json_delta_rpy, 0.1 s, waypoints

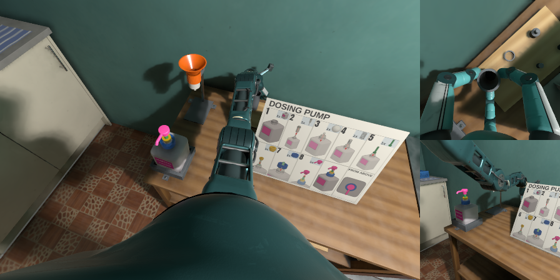R 764 -106 94, 31 -34 -89, -95 -14 -28, 37, tips 0 -28 152, 21 12 152, -24 14 151. Base. Head 8 58. Camera 98 10 747, 52 7 -85, 14 -99 0

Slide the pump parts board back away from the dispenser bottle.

{"arm": {"position": {"x": 0.4, "y": -0.8, "z": -0.8}, "rotation": {"roll": -0.5, "pitch": -0.4, "yaw": 0.1}, "grip": 0.26, "thumb": {"thumb_x": 0.0, "thumb_y": -0.6, "thumb_z": -0.2}, "index": {"index_x": 1.0, "index_y": 1.0, "index_z": 0.0}, "middle": {"middle_x": -1.0, "middle_y": 1.0, "middle_z": 0.0}}, "head": {"pan": 0.5, "tilt": -0.8}}
